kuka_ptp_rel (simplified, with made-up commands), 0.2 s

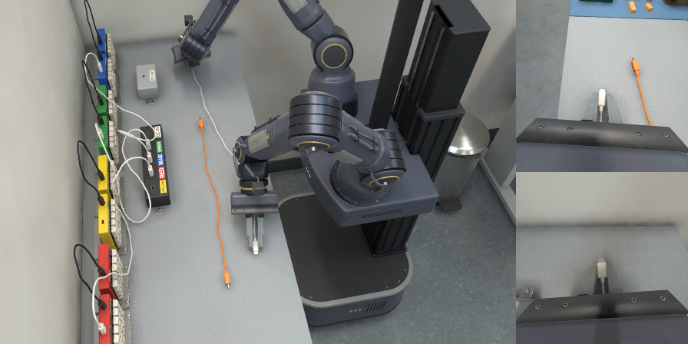R joints 10 34 0 108 -85 61 -44, 455 -432 19, 8 -70 -71, -99 -11 -1, 16. L joints -2 37 15 126 -79 77 -20, 372 281 19, 10 70 -71, 99 -14 1, 12. Torso joints 442. Base. Camera 493 912 1123, -12 -60 -79, -98 19 0

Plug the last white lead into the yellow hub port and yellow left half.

R: PTP_REL {A1 -0.36, A2 -4.08, A3 1.77, A4 -2.42, A5 6.48, A6 1.25, A7 -3.59}
R: GRIP(0.0)
L: PTP_REL {A1 0.27, A2 -6.25, A3 1.92, A4 -1.94, A5 5.12, A6 -0.03, A7 -3.35}
L: GRIP(0.0)
